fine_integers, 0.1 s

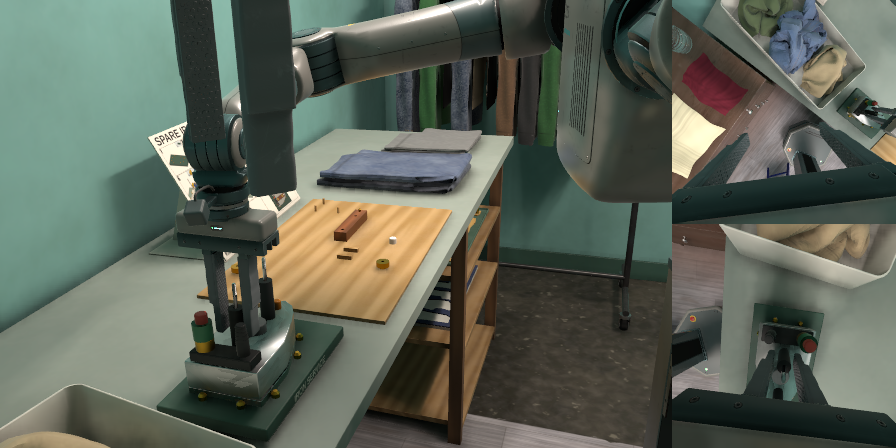R 576 68 112, 0 0 -100, 96 -27 0, 34. L 444 480 470, 0 0 -100, 50 -86 0, 128. Base. Camera 338 870 565, 11 -93 -35, -99 -10 -4
57637,6838,11244,-24994,-18995,-15,3417,44374,48029,47004,30314,8168,-19,12800,0,0,0

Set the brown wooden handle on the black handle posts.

57578,6820,16412,-24987,-18991,-14,4617,44341,48010,47020,30313,8171,-17,12800,2,-7,-4
